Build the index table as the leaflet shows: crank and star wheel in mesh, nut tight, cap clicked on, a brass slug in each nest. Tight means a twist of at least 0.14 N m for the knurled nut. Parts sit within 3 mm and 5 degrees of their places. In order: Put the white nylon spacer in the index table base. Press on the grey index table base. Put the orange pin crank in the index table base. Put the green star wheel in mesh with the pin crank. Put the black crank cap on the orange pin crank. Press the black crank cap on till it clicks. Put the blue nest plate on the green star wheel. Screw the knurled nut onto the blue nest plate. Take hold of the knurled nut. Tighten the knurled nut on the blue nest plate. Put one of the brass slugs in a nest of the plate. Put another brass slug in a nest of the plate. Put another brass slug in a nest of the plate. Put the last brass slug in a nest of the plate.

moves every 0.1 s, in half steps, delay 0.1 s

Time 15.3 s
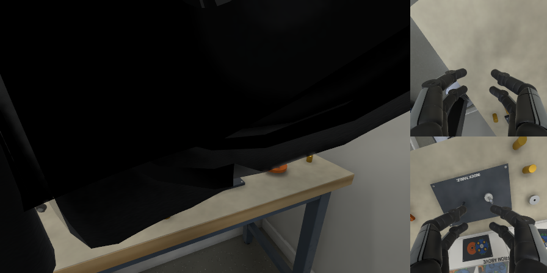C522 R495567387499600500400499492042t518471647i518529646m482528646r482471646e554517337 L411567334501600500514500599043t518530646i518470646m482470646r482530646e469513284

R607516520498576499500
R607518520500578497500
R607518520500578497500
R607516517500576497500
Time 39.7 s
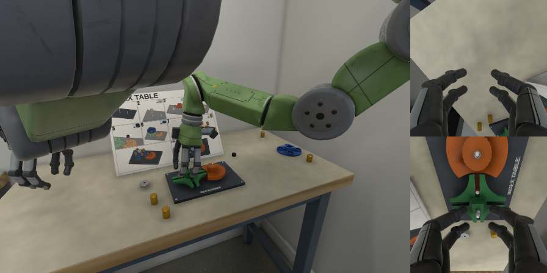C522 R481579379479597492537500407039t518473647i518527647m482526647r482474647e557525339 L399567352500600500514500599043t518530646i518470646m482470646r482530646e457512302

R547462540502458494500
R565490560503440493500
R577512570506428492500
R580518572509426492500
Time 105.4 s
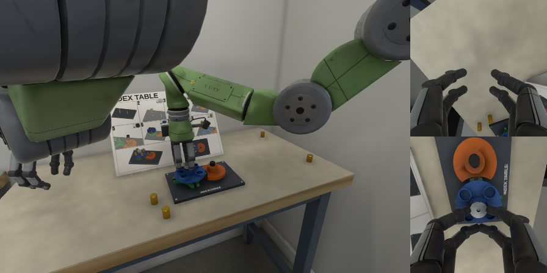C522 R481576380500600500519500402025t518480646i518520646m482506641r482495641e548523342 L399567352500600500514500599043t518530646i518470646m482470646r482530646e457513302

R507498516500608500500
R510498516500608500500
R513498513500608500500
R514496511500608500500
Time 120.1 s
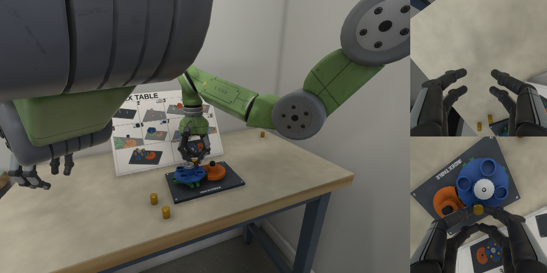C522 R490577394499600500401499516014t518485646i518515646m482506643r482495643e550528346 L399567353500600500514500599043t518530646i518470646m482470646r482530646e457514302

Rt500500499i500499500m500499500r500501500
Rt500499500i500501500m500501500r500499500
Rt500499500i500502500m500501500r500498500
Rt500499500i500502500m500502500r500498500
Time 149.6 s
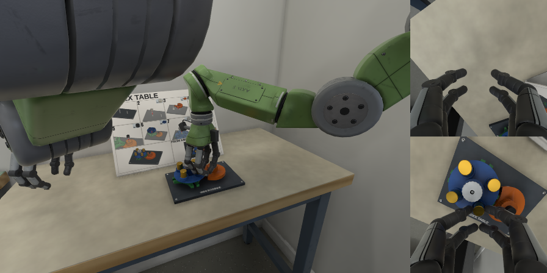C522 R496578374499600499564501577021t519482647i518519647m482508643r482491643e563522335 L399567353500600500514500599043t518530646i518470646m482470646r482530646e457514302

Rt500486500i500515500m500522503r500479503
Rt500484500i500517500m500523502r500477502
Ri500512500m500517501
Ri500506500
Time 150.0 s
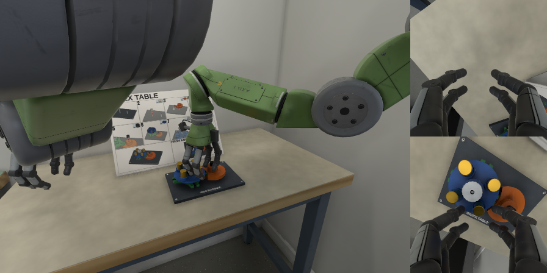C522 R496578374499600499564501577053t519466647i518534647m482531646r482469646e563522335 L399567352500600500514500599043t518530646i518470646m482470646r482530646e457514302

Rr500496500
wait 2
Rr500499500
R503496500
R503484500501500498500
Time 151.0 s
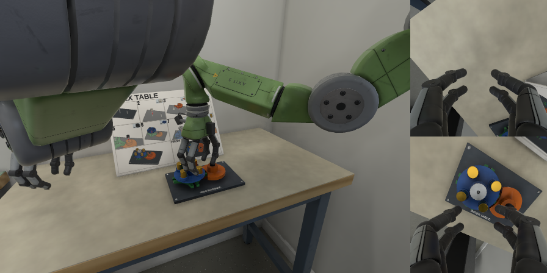C522 R492570372500600500564500577060t519462647i518538647m482537646r482462646e561520335 L399567353500600500514500599043t518530646i518470646m482470646r482530646e457514302

R403468448500506500500
R397474446500506500500
R399476447499506502500
R406476450
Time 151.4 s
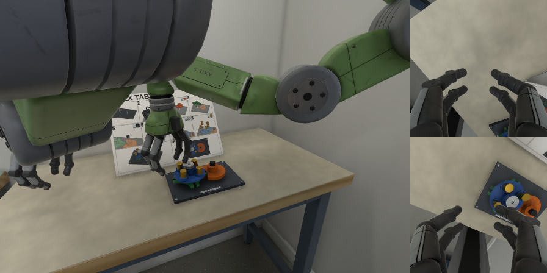C522 R471564361501600500567499574060t519462647i518538647m482537646r482462646e546516338 L399567353500600500514500599043t518530646i518470646m482470646r482530646e457514302

R417478453500504503500
R440484467500504503500
R465490480
R486496492
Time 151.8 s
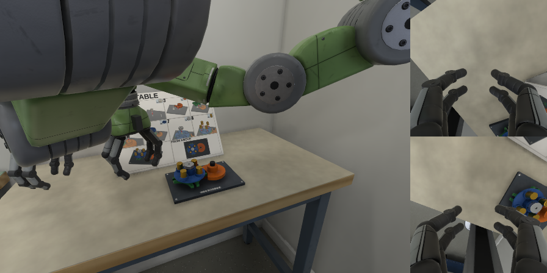C522 R455560352501600500569499572060t519462647i518538647m482537646r482462646e530511338 L399567352500600500514500599043t518530646i518470646m482470646r482530646e457514302

R498498499
hold
R503498500
hold
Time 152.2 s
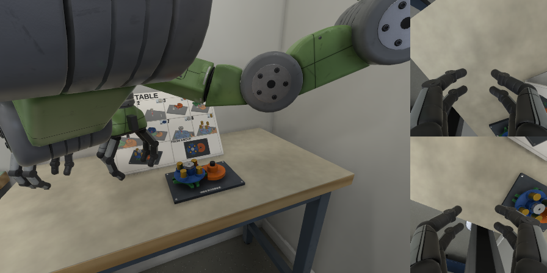C522 R454560352500600500569500572060t519462647i518538647m482537646r482462646e529511337 L399567353500600500514500599043t518530646i518470646m482470646r482530646e457514302

hold
hold
hold
hold
hold
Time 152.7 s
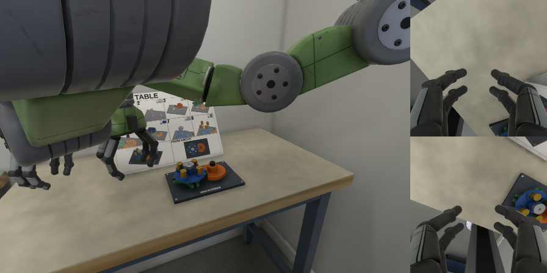C522 R454560352500600500569500572060t519462647i518538647m482537646r482462646e528511337 L399567352500600500514500599043t518530646i518470646m482470646r482530646e457514302

hold
hold
hold
hold
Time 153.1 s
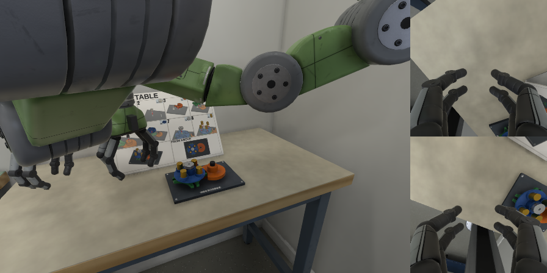C522 R454560352500600500569500572060t519462647i518538647m482537646r482462646e529511337 L399567352500600500514500599043t518530646i518470646m482470646r482530646e457514302

done
